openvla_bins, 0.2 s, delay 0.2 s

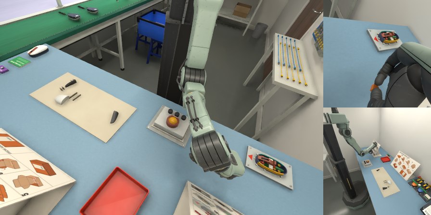R 191 224 550, -15 64 76, 98 -2 21, 1, tips 22 40 129, 25 67 131, 8 53 78, -13 51 70. Base. Camera 621, 11 -64 -76

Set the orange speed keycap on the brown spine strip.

167 130 135 131 110 106 0 128 128 128 128 128 128 128 128 128 128 128 128 128 128 128
